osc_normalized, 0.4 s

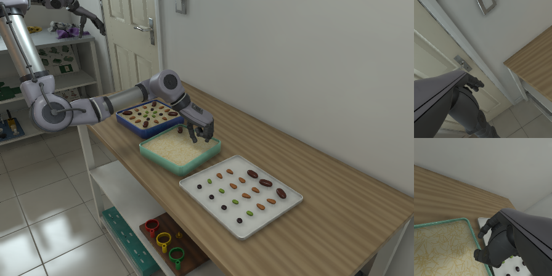R 455 -481 83, 0 0 -100, 76 -65 0, 12, tips 15 28 124, 22 66 126, 5 43 74, -11 40 66, -27 38 59. L 454 443 250, 0 0 -100, -100 0 0, 96, tips 15 12 123, 26 -105 124, 5 -106 125, -16 -106 122, -40 -102 103. Base. Camera -67 -1195 613, 52 68 -51, 80 -60 1

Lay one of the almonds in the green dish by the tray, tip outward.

[-0.055, -0.521, -0.059, -0.002, 0.001, 0.192, 0.75, 0.000, 0.000, 0.000, 0.000, 0.000, 0.000, 0.000, 0.000, 0.000, 0.000, 0.000, 0.000, 0.000, 0.000, 0.000, 0.000, 0.000, 0.000, 0.000, 0.000, 0.000, -1.00, 0.000, 0.000, 0.000, 0.000, 0.000, 0.000, 0.000, 0.000, 0.000, 0.000, 0.000, 0.000, 0.000, 0.000, 0.000, 0.000, 0.000, 0.000]
